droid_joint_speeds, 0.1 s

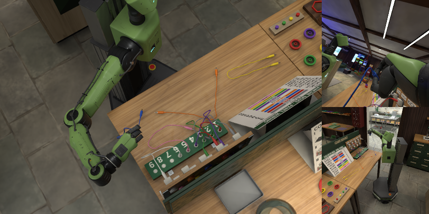R joints 20 93 68 104 121, 339 -424 1153, 1 80 -59, 25 57 78, 1, tips 18 36 106, 18 58 109, 7 45 63, -10 43 57. Torso joints 521. Base. Camera 713 -698 2512, -24 27 -93, 84 54 -6

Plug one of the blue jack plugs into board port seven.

[-0.91, 0.12, -0.37, 0.19, 0.15, 1.00, 0.000, 0.000, 0.000, 0.000, 0.000, 0.000, 0.000, 0.000, 0.000, 0.000, 0.000, 0.000, 0.000, 0.000, 0.000, 0.00]
